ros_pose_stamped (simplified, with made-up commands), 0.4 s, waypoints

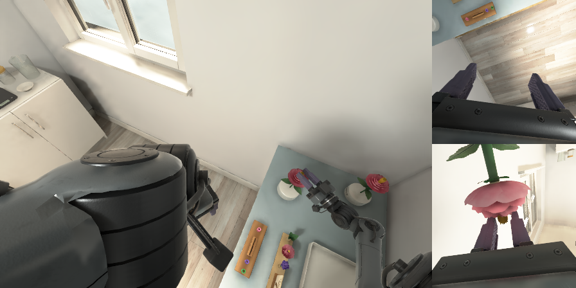R 318 -536 1009, 100 -2 -3, 2 100 0, 26. L 318 -34 1364, 0 0 -100, 0 100 0, 94. Base. Camera 220 -38 1756, 47 -30 -83, -53 -85 0
right_pose: {position: {x: 0.3182, y: -0.5362, z: 1.0086}, orientation: {x: 0.006, y: 0.718, z: -0.005, w: 0.695}}
right_gripper: {position: 0.0265}
left_pose: {position: {x: 0.3185, y: -0.0337, z: 1.3642}, orientation: {x: 0.000, y: -1.000, z: 0.000, w: 0.000}}
left_gripper: {position: 0.0940}
base: {forward: 0.0000, left: 0.0000, turn_left: 0.000}

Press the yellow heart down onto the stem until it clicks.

right_pose: {position: {x: 0.3184, y: -0.5376, z: 1.0077}, orientation: {x: 0.005, y: 0.718, z: -0.006, w: 0.696}}
right_gripper: {position: 0.0185}
left_pose: {position: {x: 0.3185, y: -0.0336, z: 1.3639}, orientation: {x: 0.000, y: -1.000, z: 0.000, w: 0.000}}
base: {forward: -0.0001, left: 0.0000, turn_left: 0.000}
